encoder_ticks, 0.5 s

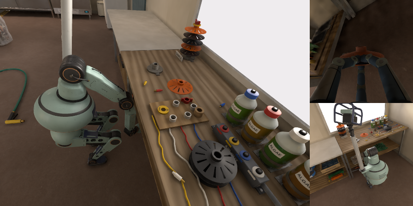R joints 2 114 55 -36 -60 158, 452 102 123, 69 48 -54, -22 -58 -79, 0, tips 0 -8 144, 6 1 144, -8 4 145. Torso joints 26. Base. Camera 159 -804 1324, 28 69 -67, 95 -28 10
2076,3340,2676,1634,1369,3849,0,0,-8,144,6,1,144,-8,4,145,26,0,0,2048

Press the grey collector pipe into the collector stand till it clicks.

2076,3340,2677,1634,1368,3849,17,0,10,133,-18,-10,125,16,-12,125,26,-6,-9,2062
